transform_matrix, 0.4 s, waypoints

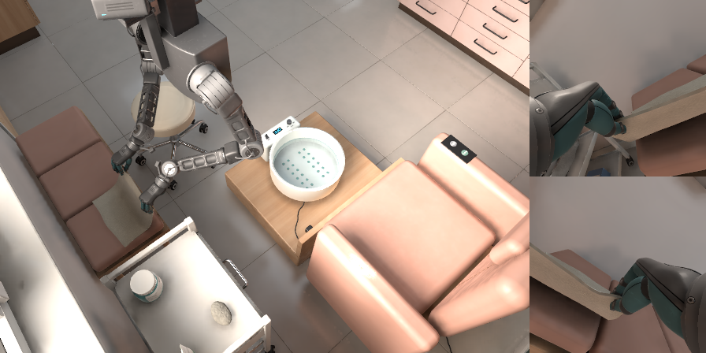R 429 -61 192, 38 0 -92, 92 -2 38, 0, tips 14 34 125, 22 49 125, 4 48 126, -12 46 121. L 440 170 192, 38 5 -92, -91 -13 -38, 1, tips 15 -34 126, 22 -50 126, 4 -49 126, -13 -48 122. Base. Camera 525 1078 1796, -31 -37 -87, -75 66 -1
right matrix: 0.023 0.923 0.385 0.429 1.000 -0.024 -0.002 -0.061 0.007 0.385 -0.923 0.192; gripper: 0.000; thumb: 0.014 0.034 0.125; index: 0.022 0.049 0.125; middle: 0.004 0.048 0.126; ring: -0.012 0.046 0.121
left matrix: 0.138 -0.915 0.379 0.440 -0.990 -0.128 0.053 0.170 0.000 -0.383 -0.924 0.192; gripper: 0.001; thumb: 0.015 -0.034 0.126; index: 0.022 -0.050 0.126; middle: 0.004 -0.049 0.126; ring: -0.013 -0.048 0.122
base: 0.000 0.000 0.000

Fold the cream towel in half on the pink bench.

right matrix: 0.024 0.978 0.205 0.460 1.000 -0.024 -0.002 -0.062 0.003 0.205 -0.979 0.197; thumb: 0.016 0.054 0.119; index: 0.021 0.041 0.122; middle: 0.005 0.043 0.123
left matrix: 0.124 -0.971 0.204 0.470 -0.992 -0.122 0.023 0.169 0.002 -0.206 -0.979 0.197; thumb: 0.016 -0.055 0.119; index: 0.020 -0.039 0.121; middle: 0.004 -0.044 0.124; ring: -0.012 -0.048 0.122
